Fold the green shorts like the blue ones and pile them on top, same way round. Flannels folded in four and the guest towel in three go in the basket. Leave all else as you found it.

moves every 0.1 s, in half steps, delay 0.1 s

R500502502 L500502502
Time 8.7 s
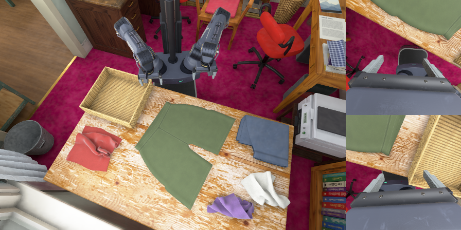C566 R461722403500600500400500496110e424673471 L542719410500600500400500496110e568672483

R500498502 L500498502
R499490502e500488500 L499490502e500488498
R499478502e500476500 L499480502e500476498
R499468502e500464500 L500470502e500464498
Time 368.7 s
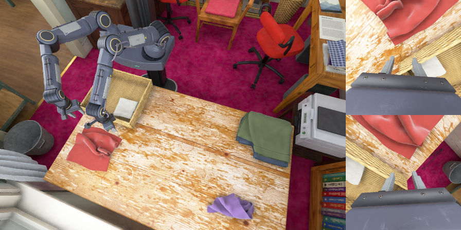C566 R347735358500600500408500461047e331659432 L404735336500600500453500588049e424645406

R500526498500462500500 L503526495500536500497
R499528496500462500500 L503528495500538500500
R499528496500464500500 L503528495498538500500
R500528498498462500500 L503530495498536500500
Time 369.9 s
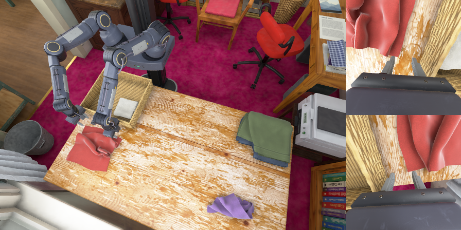C566 R347755355500600499462499407047e332673428 L404755333500600499528501596046e427657398

R499540494496480501500 L499542496498520500500e498536492
R498532492498486500500 L496532493498514500500
R498524490 L495524489
R497516486498498500500 L496518484
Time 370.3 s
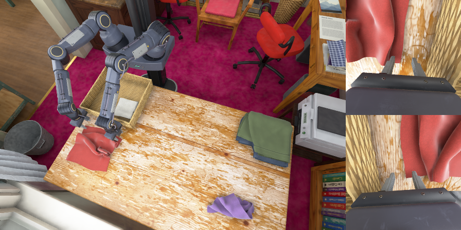C566 R346764353500600498476498403047e334679427 L404764331499600498541502591046e427664396

R496512483 L496512484
R497506488 L498506490
hold
hold
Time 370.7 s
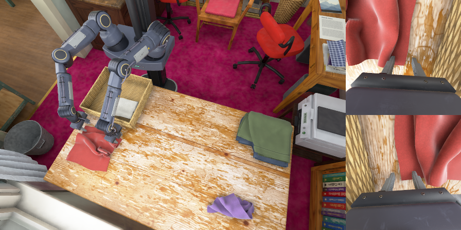C566 R345766350500600497477497403047e337683425 L403766328499600498541502591046e428671394

hold
R500502502 L502502501
R500506502 L502508501
R500512502 L502512501
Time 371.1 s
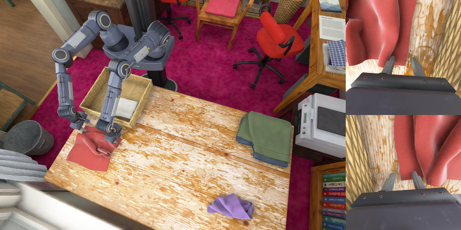C566 R345766350500600497477497403047e337682425 L403766328499600498541503591046e429671394

R500512502 L500512502
R500512502 L500510502
hold
L500510502500502500500
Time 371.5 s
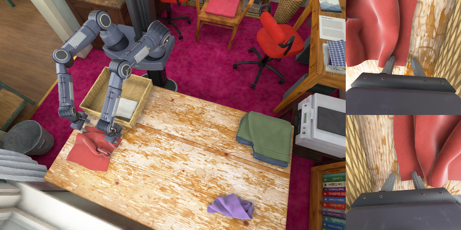C566 R345768350499600496476496403047e337683425 L403767328499600497541503591046e429672394

hold
R501508504500500500494 L503508503498500500495
hold
hold
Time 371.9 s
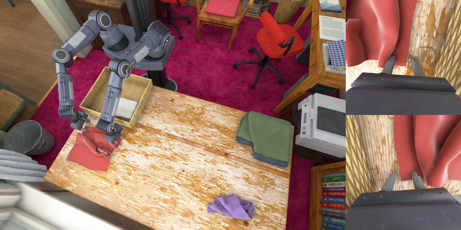C566 R345768350500600495477495403047e337683426 L402768328498600495542505591042e428671394

hold
R501508504502500501500
hold
R501510506502500500496 L503508503502500500496
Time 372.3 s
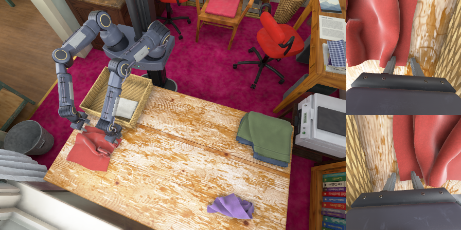C566 R345768349499600495477495403041e337683426 L402768327498600495542505591041e428670394

R501508504 L500508502
R500508502502500500495 L500508502502500500495
R502510500 L500510500500500500500
R502508500500500500494 L500510500500500500494
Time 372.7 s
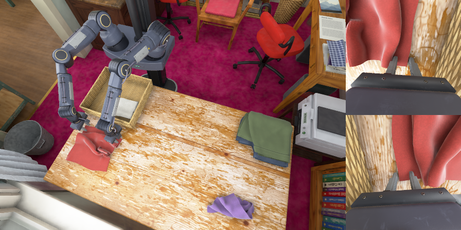C566 R344767349499600495477495403032e337683425 L402767327498600495542505591032e428671394

R501508498 L500508498
R502510500500500500495 L502508500500500500495
R501510498 L500508498
R500508498499500502496 L500508500500500500496
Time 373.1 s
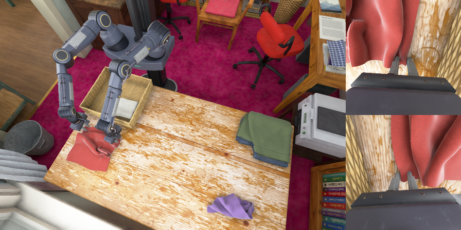C566 R344767348499600494476494403021e338684425 L402767326497600494542507591021e429672394

R499508496 L500508498498500500500
R500508498498500500495 L501508498498500500495
R501508498498500500500 L501508496499500502500
R501508498496500501494 L501508498497500503494
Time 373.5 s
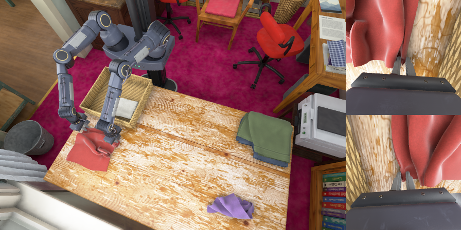C566 R344767347498600492476492403013e338684425 L401767325497600493542508590012e429672394

R501508498496500501494 L499508496496500501494
R500508498494500501500 L500508498496500501500
R499508496492498502500 L501508498495498503500
R499508496490498502500 L501508498491498504500
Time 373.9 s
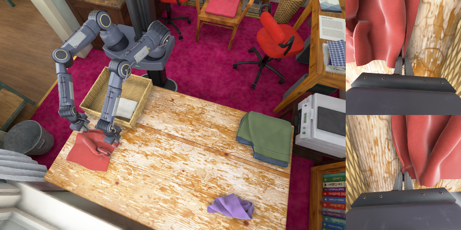C566 R344767346497599488476488404005e337683425 L401767324495599489542512590006e429671394

R500508498488500503500 L499508496487500505490
R500508498484500504500 L499506496485500506500
R500508498 L500506498489500505500
hold
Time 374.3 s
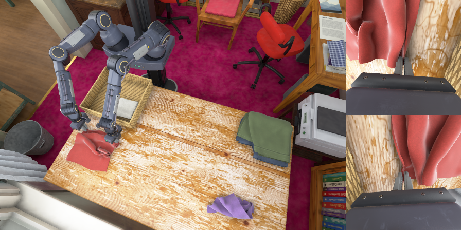C566 R344767345495598479477478405005e333680428 L400767323491598480541522589004e428666395

L502508500
hold
hold
R500490500499506502500 L500492502500496500500
R500472498500510502500 L501474504500492500500
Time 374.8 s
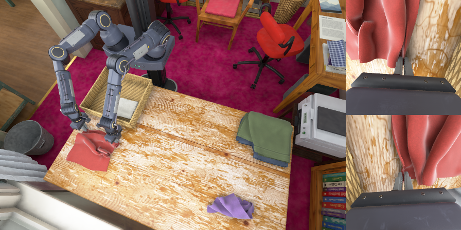C566 R344767345496598479477479405005e333680428 L400767323491598480541522589004e428666395

R500460498500512500500 L501460504500492500500
R500456502500510500500 L501456506502492500500
R500456502500508500500 L501456506502492500500
R502456500500508500500 L501456504502494500500
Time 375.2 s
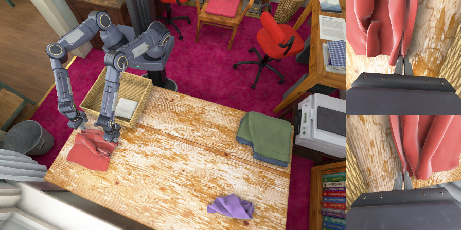C566 R343759344493598480470479407005e333673428 L400759324492598481535521591004e427658397

R502456500 L502456501
R500454500502502501500 L502456501502498500500
R500454502504500499500 L500454502
R500454502 L500452500
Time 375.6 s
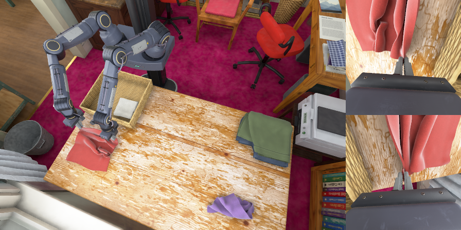C566 R343749344492598481467480408005e333667429 L400750324493598482533519592004e428652399

R500454500502500500500e502484501 L500452500502500500500
R500452500502500500500e504484499 L500454500
R500450500502500500500e504482501 L500452500502498500500
R500454502502500500500 L500454500502498500500
